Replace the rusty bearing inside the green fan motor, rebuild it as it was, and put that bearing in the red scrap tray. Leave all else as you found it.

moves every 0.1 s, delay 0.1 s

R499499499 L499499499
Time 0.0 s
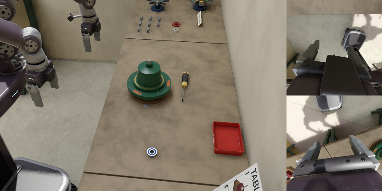C542 R414680445501600500531500595094e356590425 L439695553500600500470500405094e391597524

B500502499
B502507498
B504514496
B505520494
B507527492
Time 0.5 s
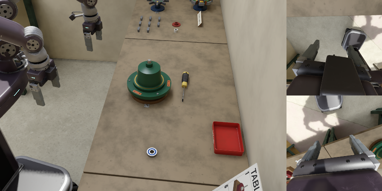C542 R416680448501600500532499595094e359590429 L443694556500600500469500405094e395597528

B509534491
B510539489
R500500501 B511545487
B513550485
B514554484
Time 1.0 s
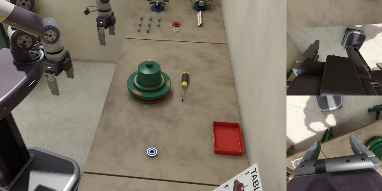C542 R428680464501600500536499593094e370590447 L460694570500600500465500406094e410597544

B515558484
B516562483
B517564481
B518567480
B518568480
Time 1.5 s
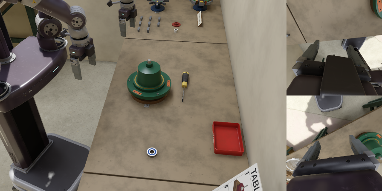C542 R447680487500600500542500591094e388590474 L487695590500600500458500409094e435597568

B518569480
B518569480
B518568480
B518568480
B518566481
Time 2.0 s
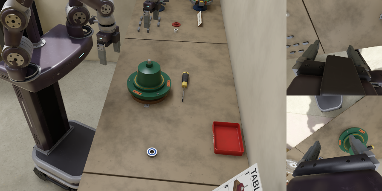C542 R470680510501600500549500587094e410590502 L518694610500600500451500413094e464597592

B517562482
B516560483
B514555484
B513552485
B512547486
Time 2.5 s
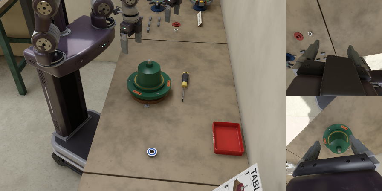C542 R491680528500600500555500584094e431590524 L545695625500600500446500416094e490597610

B511541488
B509536490
L498498499 B507529492
B506523493
B504516495
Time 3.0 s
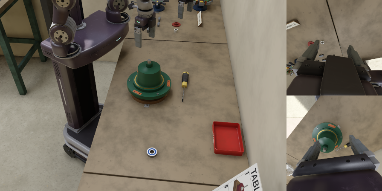C542 R504680538500600500558500582094e443590536 L561695633500600500443500418094e506596620

B502510497
hold
hold
hold
hold
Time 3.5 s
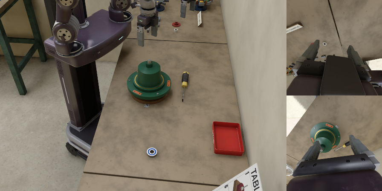C542 R505680539501600500558500581094e445590537 L563694634500600500442500418094e508597621

hold
hold
hold
hold
R489500495500511500470 L496503479500489500470
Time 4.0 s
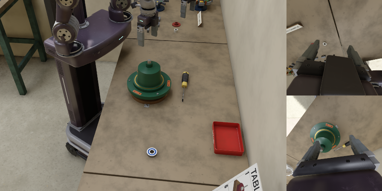C542 R506680539500600500558500581094e445590537 L563695634500600500442500418094e508597621

R479501491500523500500 L493507458500478500500
R472501487500530500500 L491508450500474500500
R470501485500534500500 L491508449500473500500
R476501482500535500500 L492508450500473500500
R483502480500534500500 L492508451499474500500
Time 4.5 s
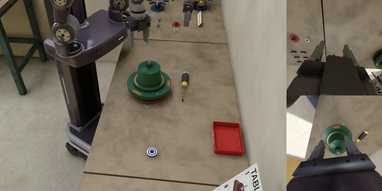C542 R493681532501600500593499538064e435587535 L560699609500600501486501401064e508597611

R491503478500529501500 L492509450499474500500
R498503478500526501500 L492509449499473500500
R507502478499529500500 L493508449499473500500
R514502479499532500500 L493508450499474500500
R521502482499534500500 L492509450499474500500
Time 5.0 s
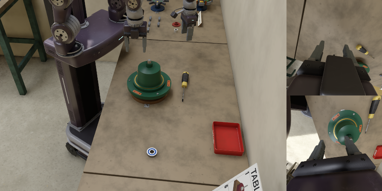C542 R494683520500600501598500481064e438588532 L557704581500600501535501406064e510600598

R526502485499535500500 L492509450499473500500
R525502488500531500500 L493508450499473499500
R520501492500524500500 L493508450499473499500
R511500496499513499500 L492508450499473500500
L492508450499474500500
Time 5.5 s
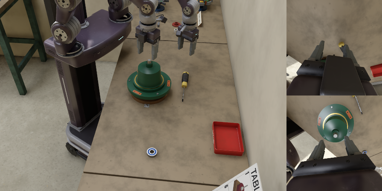C542 R506684514499600500578501437064e448592528 L554709554500600501576501435064e511606584

L492509450499474500500
L492509450499473500500
R500499500500500500500 L492509450499473500500
L493508454499475499500
L496505472499485499500
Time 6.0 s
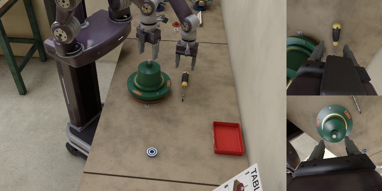C542 R506684514500600500577500437064e448592529 L551714527500600501598500479064e512617568

L498501490499495500500
hold
hold
hold
hold
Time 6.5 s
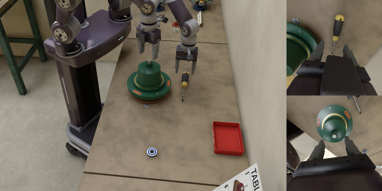C542 R506684514500600500578500437064e448592529 L551715525500600500599500483064e512618566

hold
L499499501
R498499501 L499498501
R498498501 L499498501
hold
R499499501
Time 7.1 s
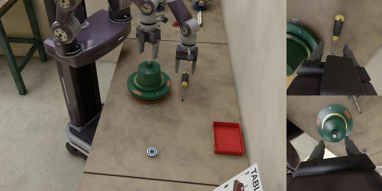C542 R506683514500600500578500437064e448592529 L550715525500600500599500483064e512617567

hold
R499501501500500500488 L499502501500500500492
R501511502 L501515503
R504521504 L503529504
R504523503 L504535503
R502521502 L502535503500499499500
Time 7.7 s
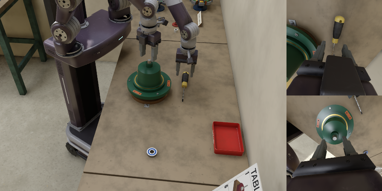C542 R507690515500600500578500437052e452594528 L552723526500600500599500483056e515624564

R500518501 L500531502
R498516501 L499525501
R498510501 L499515501
R499503501500500500460 L499505501500500500460
R499499501500500500460 L499499500500500500460
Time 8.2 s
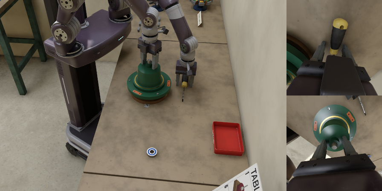C542 R507698516500600500578500437052e456597527 L552737526500600500599500484056e517631562

R499499500500500499460 L499498500499500500460
R499499500500500499470 L499499500499500500490
R499499500500500500500 L500499501500500500490
L500499500500500500490
hold
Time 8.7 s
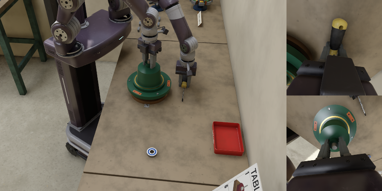C542 R507698516500600500578500437031e455597527 L552737526500600500599500484029e517631562

hold
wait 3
R499497501 L499497501
R499492501e501493500 L499491501e500493499
R499485501e502485499 L499484501e501486499
R499478501e502479499 L499478500e501480499
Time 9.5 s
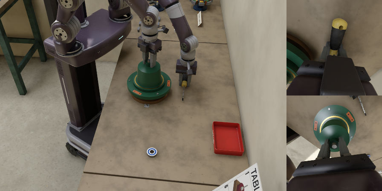C542 R507694516500600500578500437031e455593527 L552733526500600500599500484029e517627562

R499473500e499477500 L499474501e500477500
R499472500e499477500 L499472501e499476500
R499475501e500478500 L499474501e500477500
R499478501e501479500 L499477500e500479499
R500478500e501479499 L499478500e500480499
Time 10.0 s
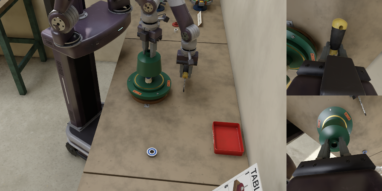C542 R507681516500600500578500437031e455580528 L552720526500600500599500484029e517614563

R499478500e501479499 L499478500e500480499
R499478501e501479500 L499477501e500479499
R499480501e502480499 L499480501e501481499
R499486500e504483499 L500486501e502486498
R499494500e504492499 L500494500
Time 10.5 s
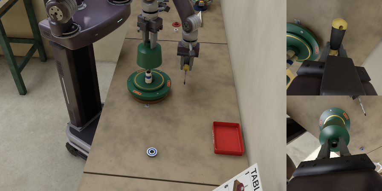C542 R507671516500600500578500437031e455569527 L552710526500600500599500484029e517604562

hold
L499498500
hold
hold
R496488495 L502496499497509496500
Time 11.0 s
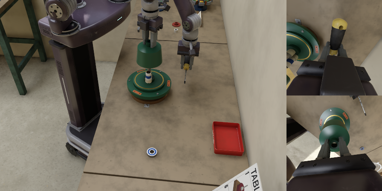C542 R507671516500600500578500437031e456569527 L552709526500600500599500484029e518603562

R492479487 L505493497494519493500
R483484473 L506490496492523490500
R476494460 L506489496492524489500
R474502454 L507490496493525488500
R475508455 L508490496494525486500
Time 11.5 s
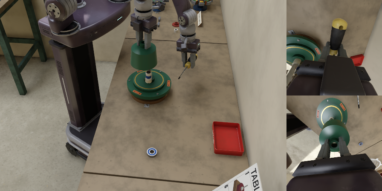C542 R499666499501600501577500437031e448566521 L556705524515598484582479446029e515597566

R476517458 L507490496495524485500
R478526462 L506490497497524485500
R479531464 L506490498498524484500
R479532464 L505490498498523483500
R479533464 L504490498498522482500e497495505
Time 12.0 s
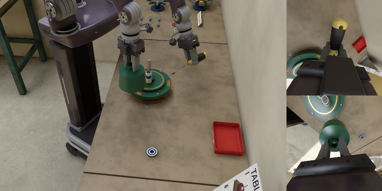C542 R487680477500600501578501437031e450572508 L560700522532589467539456419029e512593570

R480533465 L503490500499521481500e497496504
R482535468 L502491501501521480500e498498503
R484538473 L501492502501520480500e499500503
R488541482 L501491503502519479500
R494542491 L500491503503519478500
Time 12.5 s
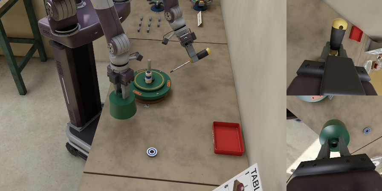C542 R479700461500600501577501437031e453586492 L561696522548574453488452413029e511591572

R498539498 L499492504503518477500
R499534501 L498493506503517477500
R499524502500500499500 L497492506504516476500
R500513502 L496492507505514476500
R500508501 L496493507506513475500
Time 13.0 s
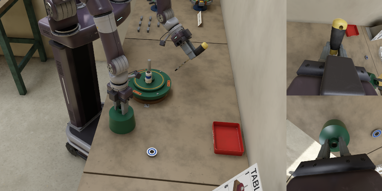C542 R478716460500600500577500437031e457597486 L560692525560555441444476421029e510594573

R499506501 L496493507506512475500
R500503501 L496493508507511474500
L496492508507510474500
L495492507507509474500
L495493507508507473500
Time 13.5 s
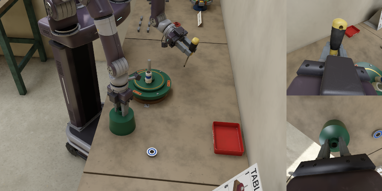C542 R478717460500600500577500437031e457598485 L557689528568532434427518434029e512602572

L495493508508506472500
L495492507508505473500
L495493507508504474500
L495494507507503477500
L497496505504501486500
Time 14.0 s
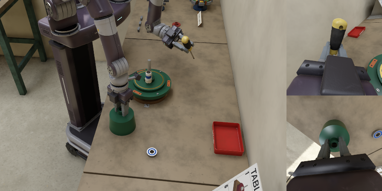C542 R478717460501600500577500437031e457598485 L555685532572508431442561447029e513612571

hold
hold
hold
R499501501500500500524
hold
hold
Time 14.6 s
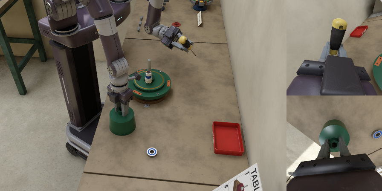C542 R478717460501600500577500437048e457599485 L555685532572506431445564447029e513613571

hold
R499491502
R499477501
R504467505500500499510
R511464512500501497500
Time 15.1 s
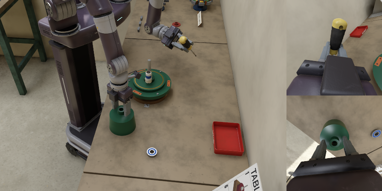C542 R478711461501600500577499437054e455592488 L555685532572506431444564447029e513613571

R521467521501502494500
R530472529502503490500
R536475534504503489500
R537476536505502489500
R537476537506502488500
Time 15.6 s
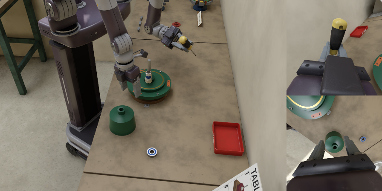C542 R493696474515599503574490433064e455581501 L555685532573506431444564447029e513613571

R537475537508502488500
R536475537509501490500
R536475537510500490500
R537474537511500491500
R536474537511500492500
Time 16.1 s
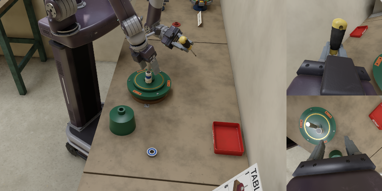C542 R512683494534593516570487430064e455576510 L555685532572506431444564447029e513613571

R536474538512499492500
R535474538513499492500
R535474537513498493500
R535474538513497494500
R531481534511498496500
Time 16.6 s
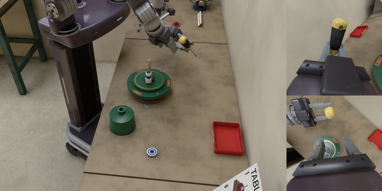C542 R532669514544582536571494430064e460576516 L555685532573506431444564447029e513613571

R525492527508499497500
R516501518505499498500
hold
hold
R499499500
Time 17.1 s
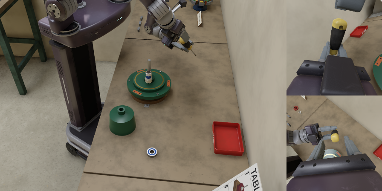C542 R541666524545577545572498431064e464579517 L555685532572506431444564447029e513613571

R499499501
hold
hold
hold
R505509505500500500490
R511519510
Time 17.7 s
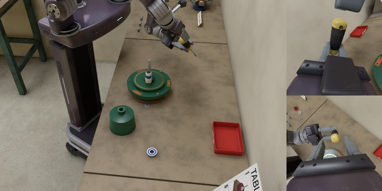C542 R541667525546577545572498431062e465580517 L555685532572506431444564447029e513613571

R513523512
R513523513500500500500
R512521514
R510519512
R506511507
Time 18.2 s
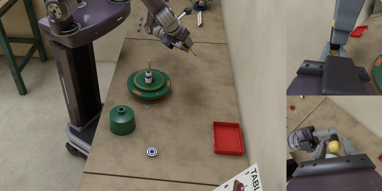C542 R549679531545577546572499431054e474589519 L555685532572506431444564447029e513613571

R501503502500500500460
R499499500500500500460
R499499500500500499460
R499499501500500499490
R499499501500501500490
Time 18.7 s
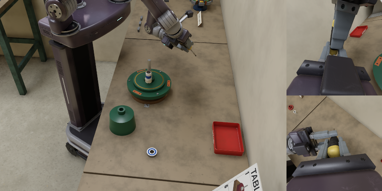C542 R550681532545577546573499431031e474590519 L555685532572506431444564448029e513613571

R499499501500501500490
hold
hold
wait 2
L499499500500500500527
hold
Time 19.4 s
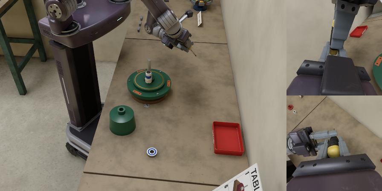C542 R550681532545577545572498431031e474590520 L555685532572506431444564448037e513613571

hold
hold
L494498505
L486498513
L483497522500499499500
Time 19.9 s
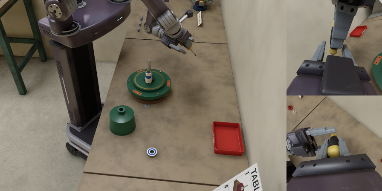C542 R550681532545577545572499431030e474590520 L552685535572507431444564448056e513613572

L485497529500497499500
R490498501495498503500 L494498529500495500500
R476497502485494509500 L506498524499494500500
R462494504476489515500 L510498516499495500500
R453492505471484519500 L505499508500497500500
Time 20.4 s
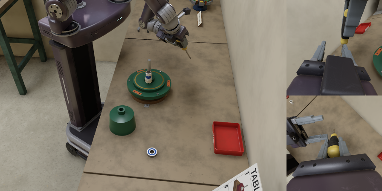C542 R540680533532589532578495438030e471583525 L551684548577506437448564443056e515613577

R452491503471482520500
R457492501475482520500
R469498500482486516500
R485506499491492508500
R494509499
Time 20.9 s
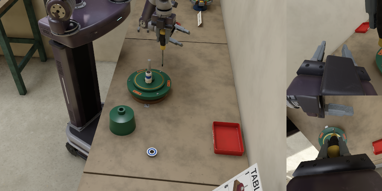C542 R522679534500600499593500463031e469578536 L551684548578506438449564443056e515613577

R497505500
hold
hold
hold
hold
